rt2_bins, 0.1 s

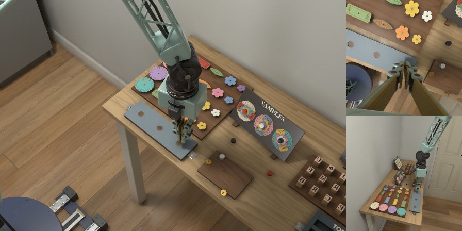R 628 -431 64, 0 -1 -100, 25 -97 1, 2. Base. Camera 75 -902 1185, 43 40 -81, 67 -74 -1

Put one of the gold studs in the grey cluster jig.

0 129 146 128 128 128 128 255 128 128 128
